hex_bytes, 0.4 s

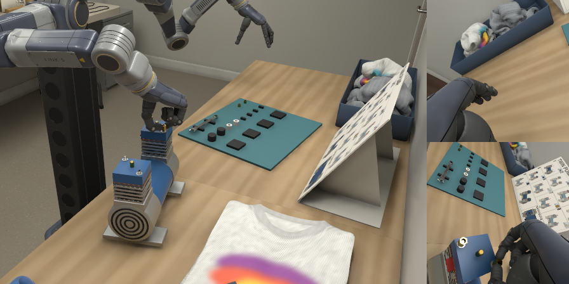R -87 449 848, 0 100 1, 81 0 59, 1, tips 17 35 106, 19 57 108, 7 45 63, -10 42 56, -22 41 51. L 170 451 1583, 0 100 0, -99 0 15, 96, tips 15 12 123, 21 -106 124, 4 -106 125, -13 -107 122, -28 -104 102. Base. Camera 1425, 2 49 87, 100 -5 0

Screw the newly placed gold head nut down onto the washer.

800800800800800800F4F7A47CB81285783C80F8007FF8288027F18318007FE822800800800800800800000800800800800800800800800800800800800800800800800800800
